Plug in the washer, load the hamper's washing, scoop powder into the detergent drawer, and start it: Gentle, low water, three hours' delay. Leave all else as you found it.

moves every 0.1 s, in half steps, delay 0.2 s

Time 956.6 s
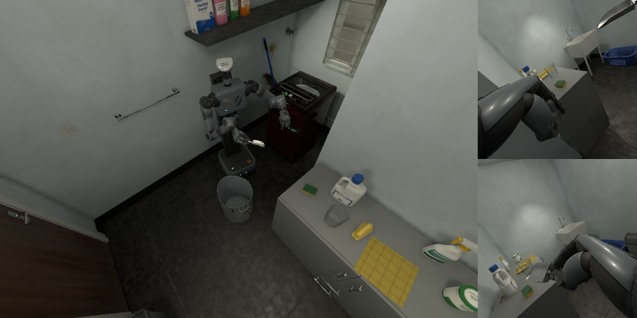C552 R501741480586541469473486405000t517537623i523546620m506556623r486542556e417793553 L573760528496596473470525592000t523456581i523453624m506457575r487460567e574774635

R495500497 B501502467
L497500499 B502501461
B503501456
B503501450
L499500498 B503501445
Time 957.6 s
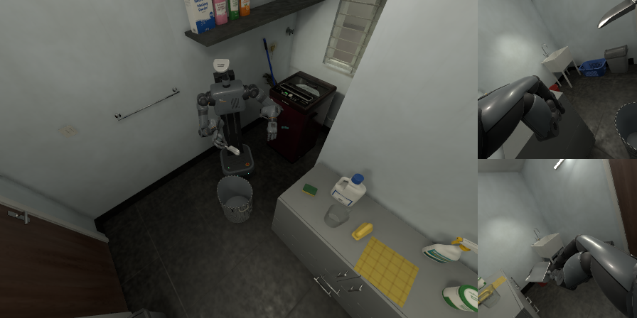C552 R452741472572541443444486419000t517537623i523546620m506556623r486542556e395793569 L536760494487596476501525597000t523456581i523453624m506457575r487460567e570774593

L499500498 B506501417
B505501414
B506501413
B506501412
L499498503 B506501410
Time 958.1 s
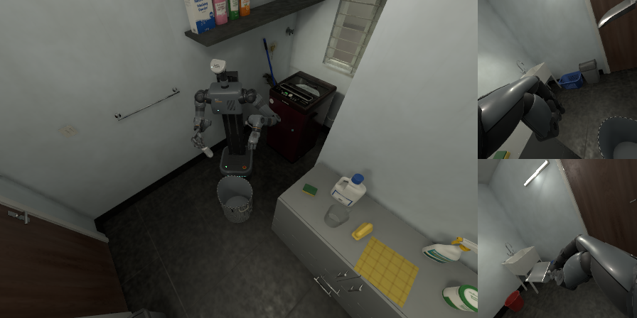C552 R408741478552541425423486438000t517537623i523546620m506556623r486542556e382793588 L495760475481596480529525593000t523456581i523453624m506457575r487460567e556774560

R501500502 B506501409
B507501410
B507501410
B507502412
B507502415
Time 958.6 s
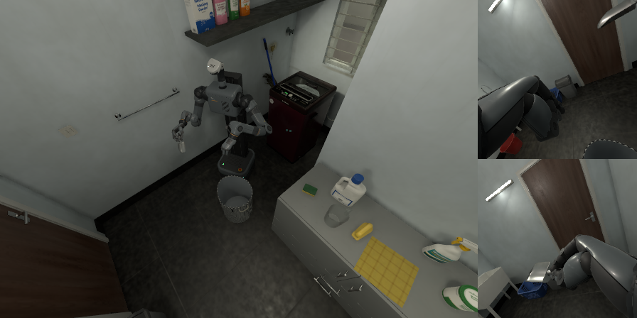C552 R365741499526541413407486466000t517537623i523546620m506556623r486542556e374793612 L446760470476596487556525579000t523456581i523453624m506457575r487460567e531774530

B507502417
B506502420
L502500499 B506502424
B506502429
B506502433
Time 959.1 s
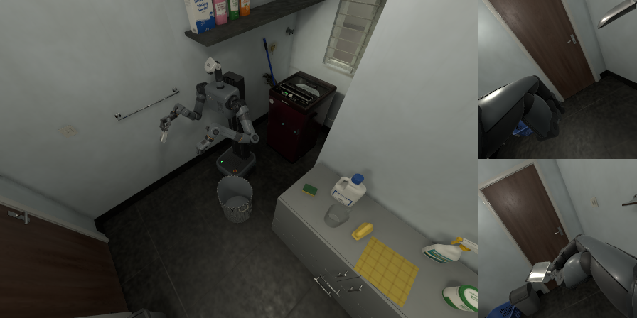C552 R332741531499541409401486495000t517537623i523546620m506556623r486542556e375793635 L401760478473596495577525559000t523456581i523453624m506457575r487460567e501774511

B505502438
B505502444
R502498499 B504503450
B504503457
R501500497 L502500499 B503503463
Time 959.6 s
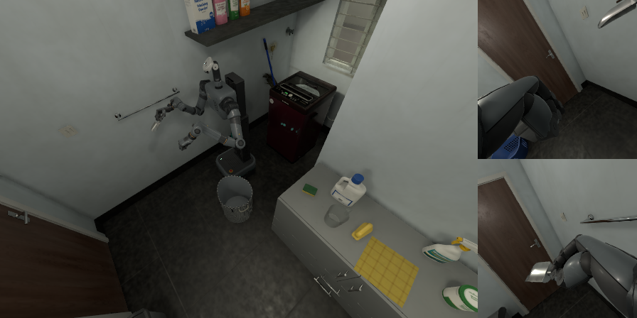C552 R315741560479541411402486517000t517537623i523546620m506556623r486542556e379793651 L370760493473596501588525540000t523456581i523453624m506457575r487460567e475774503

L504500499 B502503470
B502503477
B502503486
R501498497 B501503492
L501500497
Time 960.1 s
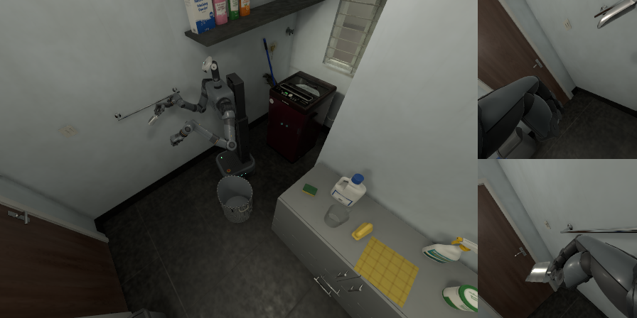C552 R308741576469541414405486528000t517537623i523546620m506556623r486542556e382793658 L356760503473596504592525530000t523456581i523453624m506457575r487460567e463774501

hold
hold
hold
hold
hold
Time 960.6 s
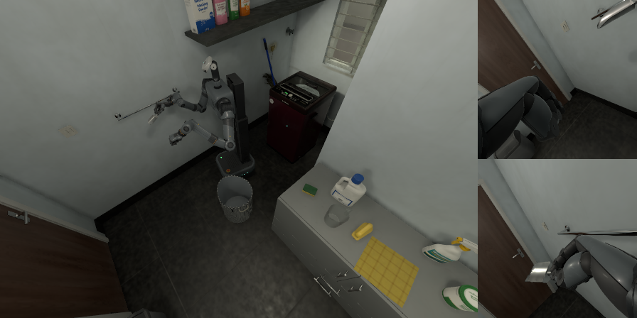C552 R308741577468541415405486529000t517537623i523546620m506556623r486542556e382793659 L354760504473596505593525528000t523456581i523453624m506457575r487460567e462774501

hold
hold
B501500500
B505500502
B511500505
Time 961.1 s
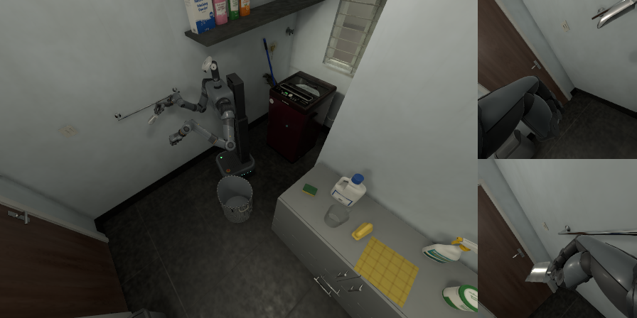C552 R307741576468541415405486529000t517537623i523546620m506556623r486542556e382793658 L355760504473596504593525529000t523456581i523453624m506457575r487460567e462774501

B517500508
B523500508
B529500509
B536500511
B541500514
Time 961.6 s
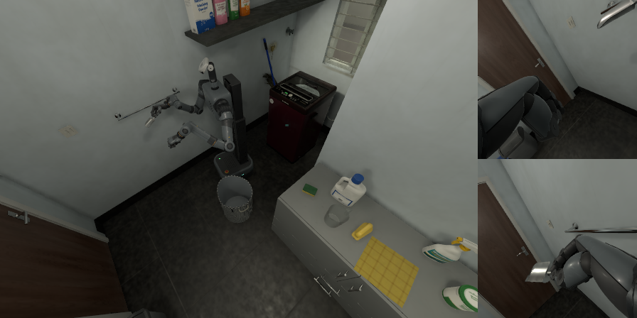C552 R301741564472541413404486524000t517537623i523546620m506556623r486542556e370793650 L351760494472596503591525533000t523456581i523453624m506457575r487460567e459774497

B546500518
B551500521
B555500525
B559500528
R499500498 L501500497 B563501532
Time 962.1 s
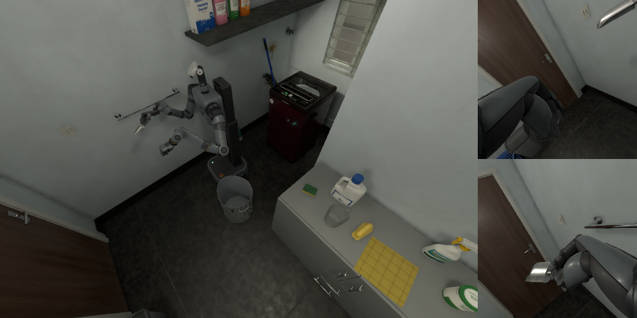C552 R283741540479541411402486516000t517537623i523546620m506556623r486542556e345793631 L339760474472596501588525541000t523456581i523453624m506457575r487460567e446774486

B566501534
B569501536
B571501537
B573502540
B573502541
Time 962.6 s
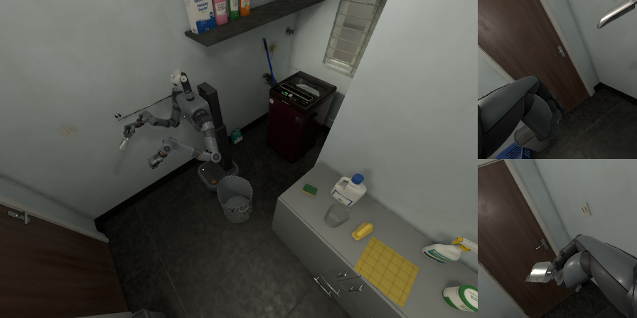C552 R262741502491541409401486504000t517537623i523546620m506556623r486542556e312793600 L326760443473596497582525551000t523456581i523453624m506457575r487460567e431774469

B574502540
B574502539
R502500499 B574502540
R502500499 B573502540
B571502539
